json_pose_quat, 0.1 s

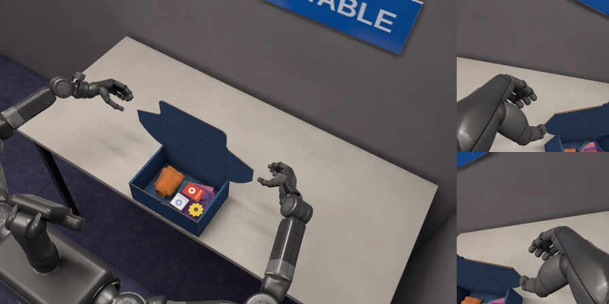R 634 -279 1081, 9 82 -57, 99 -12 0, 44, tips 15 17 124, 21 77 125, 4 77 125, -13 77 122, -28 80 110. L 619 300 1081, 14 -81 -57, -99 -17 0, 45, tips 14 -17 124, 21 -77 125, 4 -77 126, -13 -77 121, -28 -79 110. Base. Camera -141 -565 2297, 52 29 -81, 54 -84 4
{"right": {"position": [0.634, -0.279, 1.081], "rotation": [0.309, -0.662, -0.589, -0.346], "gripper": 0.044, "thumb": [0.015, 0.017, 0.124], "index": [0.021, 0.077, 0.125], "middle": [0.004, 0.077, 0.125], "ring": [-0.013, 0.077, 0.122], "little": [-0.028, 0.080, 0.110]}, "left": {"position": [0.619, 0.300, 1.081], "rotation": [0.297, 0.678, -0.572, 0.353], "gripper": 0.045, "thumb": [0.014, -0.017, 0.124], "index": [0.021, -0.077, 0.125], "middle": [0.004, -0.077, 0.126], "ring": [-0.013, -0.077, 0.121], "little": [-0.028, -0.079, 0.110]}, "base": [0.000, 0.000, 0.000]}

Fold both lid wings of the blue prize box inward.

{"right": {"position": [0.634, -0.266, 1.075], "gripper": 0.045, "thumb": [0.015, 0.018, 0.124], "index": [0.021, 0.076, 0.125], "little": [-0.028, 0.079, 0.110]}, "left": {"position": [0.620, 0.287, 1.075], "rotation": [0.299, 0.677, -0.574, 0.352], "gripper": 0.044, "thumb": [0.015, -0.017, 0.124], "index": [0.021, -0.076, 0.125], "middle": [0.004, -0.077, 0.125], "ring": [-0.012, -0.077, 0.121]}}
